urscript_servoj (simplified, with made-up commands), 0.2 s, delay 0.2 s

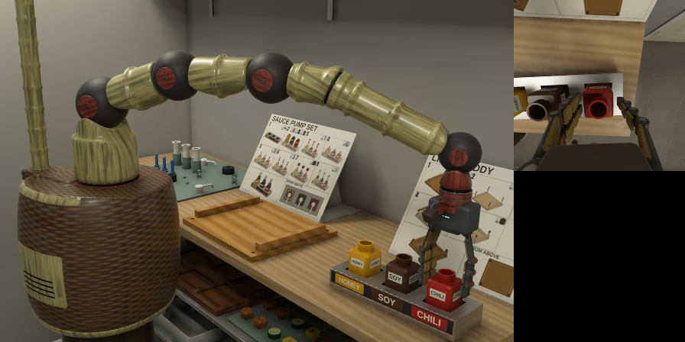R joints 76 70 8 36 0 67 -64, 226 -817 98, 0 0 -100, -22 -98 0, 74. Torso joints 341. Base. Camera -926 -1149 664, 78 56 -28, 58 -82 0
servoj([1.3346, 1.2170, 0.1384, 0.6226, -0.0032, 1.1613, -1.1111])
rq_move(113)
set_torso([0.341])
set_base([0.000, 0.000, 0.0000])

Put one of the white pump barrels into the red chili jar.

servoj([1.2974, 0.9738, 0.2257, 0.8321, -0.0049, 1.1108, -1.0729])
rq_move(108)
set_base([0.000, 0.000, 0.0004])
